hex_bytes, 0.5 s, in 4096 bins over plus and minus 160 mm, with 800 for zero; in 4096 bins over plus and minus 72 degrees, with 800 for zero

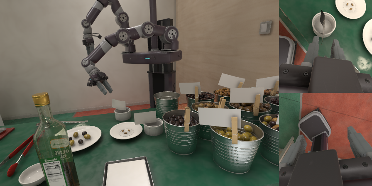R -382 36 1229, 1 100 0, -54 0 84, 94. L -202 233 849, 55 69 -47, -64 -1 -77, 30. Camera 376, -2 29 96, 100 7 0

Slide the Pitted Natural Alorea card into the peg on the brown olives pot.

7FC7FF7FE8008008000007757F98C680A80B7FAAEA
